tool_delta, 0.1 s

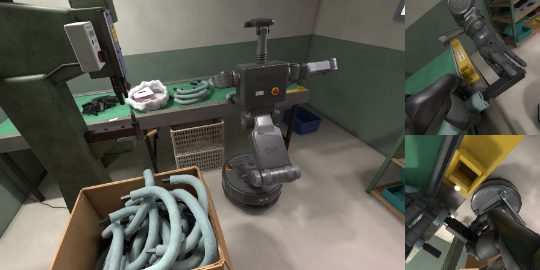R 494 711 1548, -97 6 -22, 8 100 -5, 22, tips 13 31 124, 21 67 125, 4 67 126, -13 62 122, -28 63 109. L 468 722 1649, 2 99 -11, -98 0 -18, 33, tips 11 -20 124, 20 -68 125, 3 -68 126, -12 -68 122, -28 -64 109. Base. Camera 1494, -4 57 82, 100 7 0

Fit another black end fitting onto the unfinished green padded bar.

R499500499500500499485t504526490i500485496m500491497r501500500l500500500 L500499500500501500485t506470491i500515496m501509497r500504499l500500500 B500500500
